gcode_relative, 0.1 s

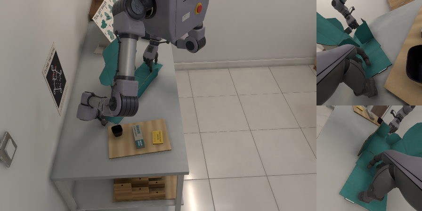R 275 -162 16, 0 0 -100, -23 97 0, 46, tips 15 4 124, 24 88 125, 5 43 73, -11 40 64, -27 38 58. L 179 315 1, 3 -15 -99, -24 96 -15, 21, tips 16 -22 107, 23 -72 109, 5 -44 75, -11 -40 67, -27 -38 60. Base. Camera -653 885 1110, 45 -53 -72, -77 -64 -2

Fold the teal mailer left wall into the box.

T1 G91 G1 X0.0 Y0.0 Z0.0 A0.0 B0.0 C0.0 S45.0
T2 G91 G1 X1.0 Y-3.1 Z1.0 A0.0 B0.0 C0.0 S21.9
T2 M100 (thumb) -1.4 -0.2 1.1
